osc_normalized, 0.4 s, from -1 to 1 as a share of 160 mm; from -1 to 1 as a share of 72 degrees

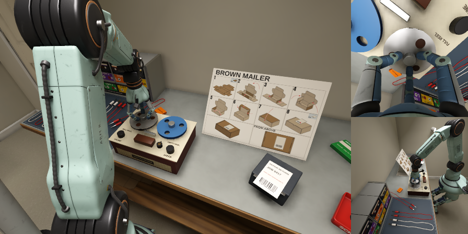R 406 140 948, -1 0 -100, 3 100 0, 36, tips 0 -26 147, 22 13 147, -22 13 146. Base. Camera -108 -242 1454, 69 31 -65, 33 -94 -8

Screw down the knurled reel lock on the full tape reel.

[0.000, 0.000, 0.000, 0.009, 0.001, 0.650, 0.49, 0.000, 0.000, 0.000, 0.000, 0.000, 0.000, 0.000, 0.000, 0.000, 0.000, 0.000, 0.000]
